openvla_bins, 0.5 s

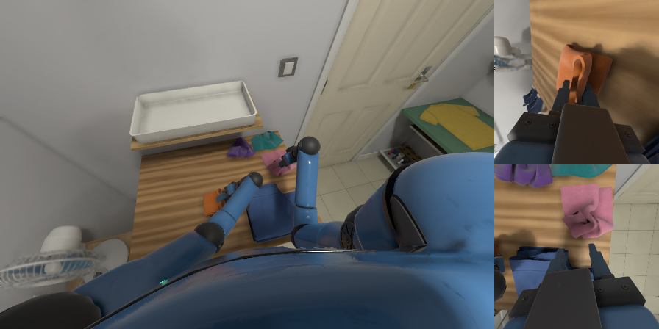R 194 -9 813, -14 26 96, 91 -35 22, 47. L -132 180 844, -75 49 45, 62 28 73, 27. Base. Camera 1609, 0 -55 -84

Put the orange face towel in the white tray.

128 128 128 128 128 128 126 134 124 124 128 128 128 77 128 128 128
